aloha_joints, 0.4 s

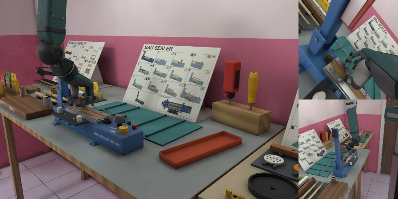R joints 41 82 107 -49 -4, 401 -280 870, 0 -6 -100, 79 -61 4, 0, tips 13 38 106, 24 53 108, 6 44 70. Torso joints 936. Base. Camera -499 -459 1138, 96 -5 -26, -6 -100 -1
[0.716, 1.431, 1.876, -0.855, -0.077, 0.00, 0.013, 0.038, 0.106, 0.024, 0.053, 0.108, 0.006, 0.044, 0.070, 0.936, 0.000, 0.000, 0.000]

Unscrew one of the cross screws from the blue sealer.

[0.717, 1.435, 1.872, -0.854, -0.078, 0.00, 0.011, 0.035, 0.105, 0.026, 0.058, 0.108, 0.006, 0.044, 0.069, 0.936, 0.000, 0.000, 0.000]
